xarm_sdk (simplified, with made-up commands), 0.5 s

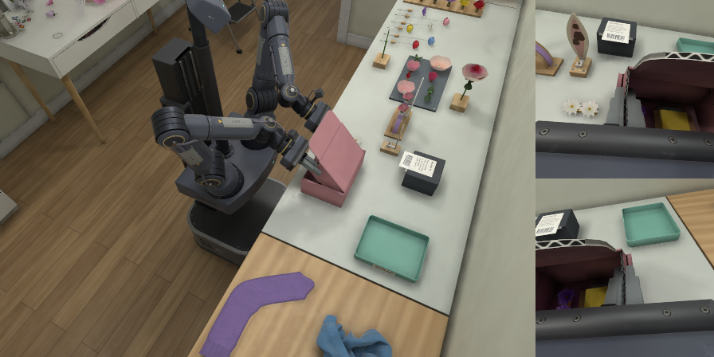R 438 -98 145, 89 -2 -45, -4 -100 -4, 2. L 437 93 143, 89 2 -45, 4 -100 4, 2. Base. Camera 668 -806 1117, -30 50 -81, 88 46 -4
right.set_servo_cartesian([437.6, -97.6, 145.0, -175.3, -63.4, -6.7])
right.set_gripper_position(18)
left.set_servo_cartesian([436.6, 92.8, 142.6, 175.3, -63.2, 6.8])
left.set_gripper_position(18)
base.move(0.0, 0.0, 0.0)

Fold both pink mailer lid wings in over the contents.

right.set_servo_cartesian([430.6, -97.8, 133.5, -174.0, -68.7, -7.5])
right.set_gripper_position(126)
left.set_servo_cartesian([430.6, 92.9, 132.4, 174.3, -68.9, 7.4])
left.set_gripper_position(0)
base.move(-0.1, 0.0, 0.0)
